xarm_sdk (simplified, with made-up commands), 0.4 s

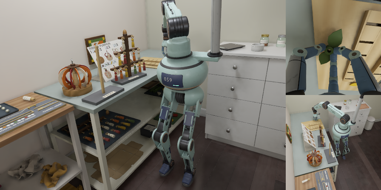R -566 -368 811, 0 0 -100, 92 -40 0, 13, tips 0 -28 146, 7 4 146, -6 4 145. Base. Camera 1178 566 1283, -75 -53 -40, -55 83 -7
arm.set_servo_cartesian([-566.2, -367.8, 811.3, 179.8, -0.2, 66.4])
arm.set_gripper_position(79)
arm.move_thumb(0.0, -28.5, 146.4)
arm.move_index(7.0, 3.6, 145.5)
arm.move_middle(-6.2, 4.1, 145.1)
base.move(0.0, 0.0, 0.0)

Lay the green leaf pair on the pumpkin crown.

arm.set_servo_cartesian([-545.9, -374.7, 853.5, 179.8, -0.1, 65.4])
arm.set_gripper_position(4)
arm.move_thumb(0.0, -17.2, 142.2)
arm.move_index(1.0, -2.4, 141.7)
arm.move_middle(-1.0, -3.9, 141.0)
